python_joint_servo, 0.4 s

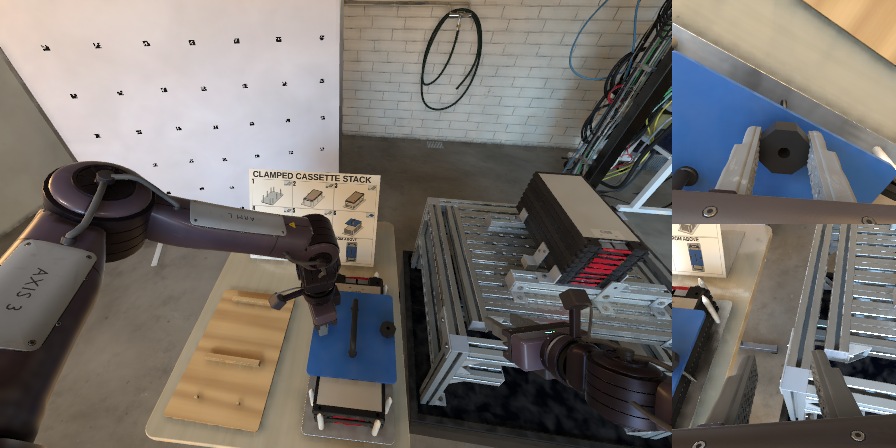R joints 94 103 -123 139 -15 -29 -95, 441 -287 217, 75 16 -65, 21 -98 0, 41. L joints 94 16 -122 87 -59 5 94, 486 71 85, 0 0 -100, 92 39 0, 34. Torso joints 737. Base. Camera 138 5 720, 74 6 -67, 8 -100 0
right.servo_j([1.641, 1.799, -2.144, 2.418, -0.267, -0.505, -1.663])
right.gripper.move(0.041)
left.servo_j([1.639, 0.279, -2.125, 1.512, -1.037, 0.090, 1.644])
left.gripper.move(0.034)
torso.move(0.737)
base.move(0.000, 0.000, 0.000)

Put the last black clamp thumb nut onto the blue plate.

right.servo_j([1.641, 1.801, -2.143, 2.418, -0.269, -0.503, -1.663])
left.servo_j([1.726, 0.222, -2.257, 1.536, -0.920, 0.168, 0.827])
left.gripper.move(0.000)
